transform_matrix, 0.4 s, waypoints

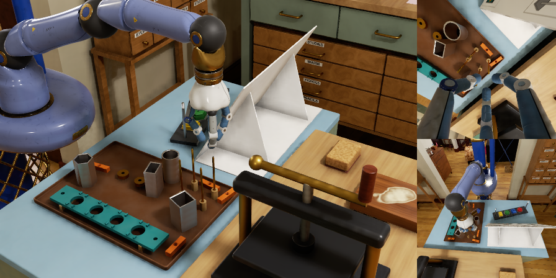R 689 23 982, -1 -1 -100, 98 21 -1, 23, tips 0 -19 147, 17 10 147, -17 10 147. Base. Camera 1264 -802 1660, -48 68 -56, 83 56 -3
matrix: -0.208 0.978 -0.009 0.689 0.978 0.207 -0.012 0.023 -0.010 -0.011 -1.000 0.982; gripper: 0.023; thumb: 0.000 -0.019 0.147; index: 0.017 0.010 0.147; middle: -0.017 0.010 0.147
base: 0.000 0.000 0.000

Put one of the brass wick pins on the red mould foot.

matrix: -0.208 0.978 -0.002 0.696 0.978 0.208 -0.005 0.023 -0.004 -0.003 -1.000 0.919; gripper: 0.024; thumb: 0.000 -0.020 0.147
